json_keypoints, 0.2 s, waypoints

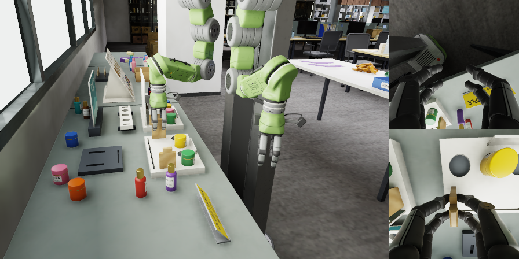R 287 -105 78, 1 0 -100, 28 96 0, 5, tips 19 -11 145, 18 10 146, -18 9 146, -18 -11 146. L 143 376 130, 0 0 -100, 65 76 0, 45, tips 18 31 146, 18 -30 146, -18 -30 147, -18 31 146. Base. Camera 708 912 536, -46 -79 -39, -87 49 3
{"right": {"points": [285.9, -105.1, 197.7, 283.5, -117.0, 77.6, 290.5, -93.1, 77.7], "thumb": [18.8, -11.2, 145.2], "index": [18.4, 9.6, 145.9], "middle": [-18.4, 9.5, 146.1], "ring": [-18.4, -11.4, 145.7]}, "left": {"points": [143.3, 375.7, 250.2, 164.6, 400.6, 130.3, 122.3, 351.0, 130.2], "thumb": [18.3, 30.8, 146.4], "index": [18.4, -30.4, 146.0], "middle": [-18.4, -30.2, 146.6], "ring": [-18.4, 30.5, 146.5]}, "base": [0.0, 0.0, 0.000]}

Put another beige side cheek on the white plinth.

{"right": {"points": [286.0, -105.1, 194.6, 284.2, -114.7, 74.6, 289.8, -95.5, 74.7], "thumb": [18.7, 15.5, 129.0], "index": [18.4, -28.2, 119.4], "middle": [-18.4, -28.6, 119.3], "ring": [-18.4, 27.1, 118.9]}, "left": {"points": [143.5, 375.5, 250.2, 164.7, 400.7, 130.2, 122.3, 350.9, 130.1], "thumb": [18.4, 30.9, 146.3], "index": [18.4, -30.6, 146.0], "middle": [-18.4, -30.0, 146.5], "ring": [-18.4, 30.7, 146.5]}, "base": [0.1, 0.0, 0.000]}
